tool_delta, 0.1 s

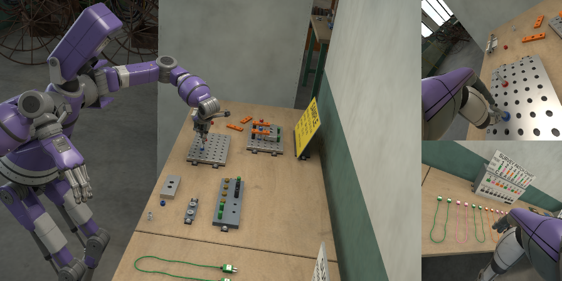R -307 636 872, 0 100 0, 76 0 -65, 96, tips 15 -12 123, 21 106 124, 4 106 125, -13 107 122. L 26 870 1604, 0 100 0, 27 0 -96, 8, tips 15 -30 124, 15 -63 125, 6 -43 74, -10 -40 66. Base. Camera 954, 3 48 88, 100 -7 0

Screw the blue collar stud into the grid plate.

Rt500500500 L501500499500501458501t500500500i500501500m500500500r500500500 B500500500
